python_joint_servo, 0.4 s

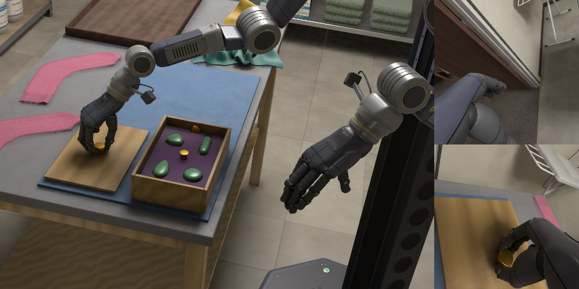R joints 14 38 -16 37 24 -40 -22, 650 -237 36, 0 0 -100, 98 18 0, 17, tips 15 30 125, 24 62 126, 6 62 125, -10 40 66, -21 39 59. L joints 96 40 -76 123 43 -86 6, 397 333 284, 0 0 -100, -100 0 0, 96, tips 15 12 123, 21 -106 124, 4 -106 125, -13 -107 122, -28 -104 102. Torso joints 731. Base. Camera 961 1121 1025, -34 -75 -57, -93 36 8
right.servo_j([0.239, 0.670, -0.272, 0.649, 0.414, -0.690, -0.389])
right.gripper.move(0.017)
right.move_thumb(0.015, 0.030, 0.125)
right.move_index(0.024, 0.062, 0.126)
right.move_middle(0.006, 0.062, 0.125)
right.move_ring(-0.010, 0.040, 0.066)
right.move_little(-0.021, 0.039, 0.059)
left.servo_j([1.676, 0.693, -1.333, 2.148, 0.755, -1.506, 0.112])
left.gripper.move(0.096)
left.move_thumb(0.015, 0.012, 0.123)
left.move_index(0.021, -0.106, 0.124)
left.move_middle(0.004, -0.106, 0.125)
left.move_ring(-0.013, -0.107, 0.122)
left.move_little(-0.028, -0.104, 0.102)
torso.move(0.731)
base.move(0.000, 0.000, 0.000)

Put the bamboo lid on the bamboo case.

right.servo_j([0.239, 0.669, -0.272, 0.651, 0.413, -0.690, -0.388])
right.gripper.move(0.001)
right.move_thumb(0.017, 0.048, 0.118)
right.move_index(0.023, 0.053, 0.123)
right.move_middle(0.005, 0.054, 0.122)
right.move_ring(-0.010, 0.040, 0.063)
right.move_little(-0.020, 0.039, 0.056)
